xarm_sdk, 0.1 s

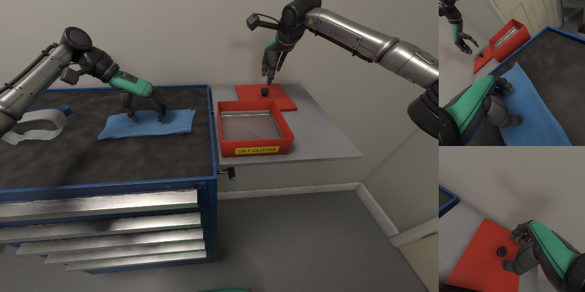R 707 -231 1047, 0 0 -100, 99 -11 0, 50, tips 15 14 124, 21 79 125, 4 79 125, -12 80 122, -28 82 109. L 588 164 985, 0 -1 -100, -1 100 -1, 56, tips 15 -11 125, 21 -82 126, 4 -82 126, -12 -83 122, -28 -85 109. Base. Head -6 39. Camera 135 -8 1306, 70 -7 -71, -10 -100 1
right.set_servo_cartesian([707.2, -230.9, 1046.7, -179.7, 0.0, 84.0])
right.set_gripper_position(442)
right.move_thumb(14.9, 14.3, 124.1)
right.move_index(20.9, 79.1, 125.3)
right.move_middle(4.0, 79.5, 125.0)
right.move_ring(-12.3, 80.0, 122.0)
right.move_little(-27.6, 81.7, 109.0)
left.set_servo_cartesian([587.6, 163.6, 985.5, -179.4, 0.2, -179.2])
left.set_gripper_position(496)
left.move_thumb(14.9, -11.0, 124.8)
left.move_index(21.3, -81.9, 125.6)
left.move_middle(4.1, -82.1, 125.5)
left.move_ring(-12.2, -82.7, 121.9)
left.move_little(-27.7, -84.6, 109.0)
base.move(0.0, 0.0, 0.0)
head.move(-5.5, 38.9)

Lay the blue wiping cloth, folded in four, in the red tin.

right.set_servo_cartesian([707.5, -230.9, 1046.2, -179.8, 0.0, 83.9])
right.set_gripper_position(439)
right.move_index(20.9, 79.4, 125.2)
right.move_ring(-12.2, 80.2, 122.0)
right.move_little(-27.5, 81.9, 108.7)
left.set_servo_cartesian([588.0, 163.6, 976.0, -179.4, 0.3, -179.0])
left.set_gripper_position(494)
left.move_thumb(14.9, -10.9, 124.8)
left.move_index(21.3, -82.1, 125.6)
left.move_middle(4.2, -81.7, 125.5)
left.move_ring(-12.2, -82.2, 121.9)
left.move_little(-27.6, -84.6, 109.0)
